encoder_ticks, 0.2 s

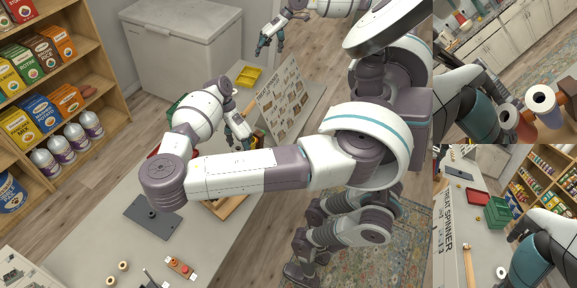R joints 144 90 -123 116 -71 54 150, 564 -413 1120, 6 4 -100, 63 77 7, 69, tips 22 -3 153, 22 118 155, 9 54 93. L joints 107 43 -97 122 119 -98 -111, 426 130 1032, 0 0 -100, 98 -20 0, 31, tips 22 -22 153, 22 -91 154, 9 -56 78. Torso joints 508. Base. Camera 73 762 1907, 38 -53 -76, -85 -53 -6
3684,3072,653,3373,1243,2667,3752,69,22,-3,153,22,118,155,9,54,93,3271,2539,949,3440,3405,935,783,31,22,-22,153,22,-91,154,9,-56,78,508,0,0,2048

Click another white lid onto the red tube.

3629,2959,637,3282,1317,2700,3577,63,22,1,153,22,114,155,9,55,93,3271,2539,951,3440,3408,934,783,30,22,-22,153,22,-90,154,9,-56,78,508,0,0,2048
